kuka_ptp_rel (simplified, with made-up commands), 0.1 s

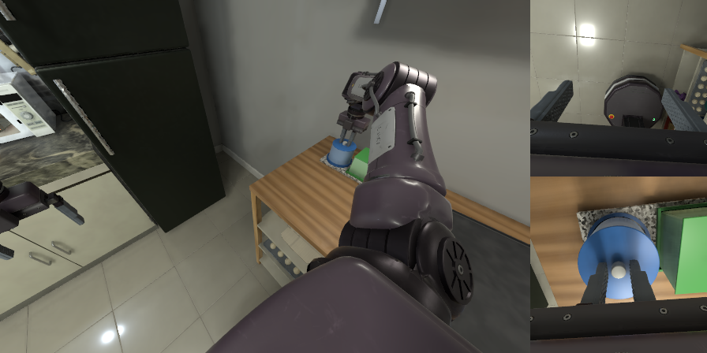R joints -50 124 -19 41 -39 65 -2, 375 -770 117, 0 -1 -100, -100 1 0, 26. L joints 126 18 -132 73 -73 41 138, 587 180 185, 0 0 -100, 0 -100 0, 110. Torso joints 699. Base. Head -42 44. Camera 117 -58 554, 53 -48 -70, -67 -74 0

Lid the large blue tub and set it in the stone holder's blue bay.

R: PTP_REL {A1 0.88, A2 0.44, A3 -0.75, A4 0.17, A5 -0.48, A6 0.46, A7 -0.34}
